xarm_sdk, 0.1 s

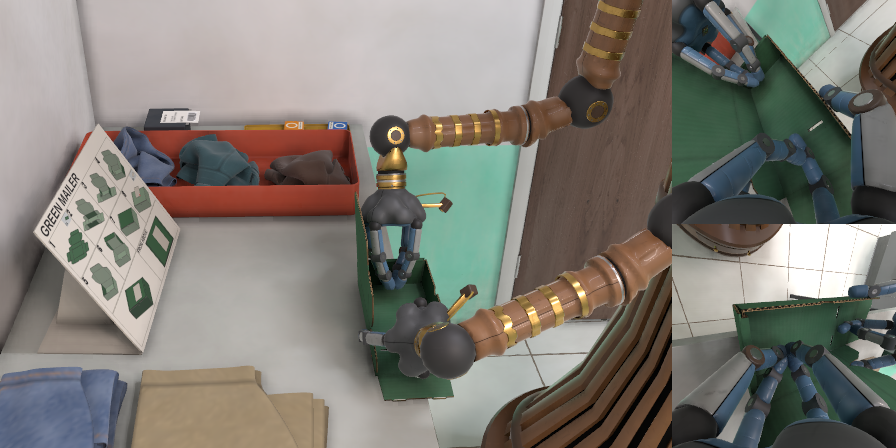R 541 -41 49, -1 47 -88, 69 64 33, 0, tips 0 -6 178, 12 2 181, 2 14 182, -9 5 180. L 535 116 43, 3 -83 -56, -100 -4 -1, 138, tips 0 79 183, -28 -1 148, -3 -79 186, -23 0 178. Base. Camera 780 1220 976, -8 -84 -53, -100 8 2
right.set_servo_cartesian([540.7, -41.5, 49.3, 159.4, -19.2, 139.7])
right.set_gripper_position(2)
right.move_thumb(0.0, -5.7, 178.4)
right.move_index(11.6, 2.1, 181.4)
right.move_middle(2.3, 14.4, 182.1)
right.move_ring(-8.7, 5.4, 180.0)
left.set_servo_cartesian([535.4, 115.5, 43.0, -179.2, -56.0, -88.6])
left.set_gripper_position(599)
left.move_thumb(0.0, 78.7, 182.7)
left.move_index(-28.3, -1.1, 148.2)
left.move_middle(-3.2, -78.6, 186.5)
left.move_ring(-23.2, -0.1, 177.6)
base.move(0.0, 0.0, 0.0)

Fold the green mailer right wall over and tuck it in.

right.set_servo_cartesian([539.6, -43.6, 52.1, 157.8, -20.7, 140.4])
right.set_gripper_position(0)
right.move_thumb(0.0, 18.2, 161.1)
right.move_index(-29.3, 0.0, 150.0)
right.move_middle(0.3, -28.6, 149.7)
right.move_ring(28.7, 0.4, 150.6)
left.set_servo_cartesian([533.1, 115.0, 36.7, -180.0, -56.9, -87.9])
left.set_gripper_position(535)
left.move_thumb(0.0, 76.5, 182.7)
left.move_index(-29.1, -1.6, 147.6)
left.move_middle(-4.0, -73.5, 186.7)
left.move_ring(-40.1, 1.6, 183.0)
base.move(0.1, 0.0, 0.0)
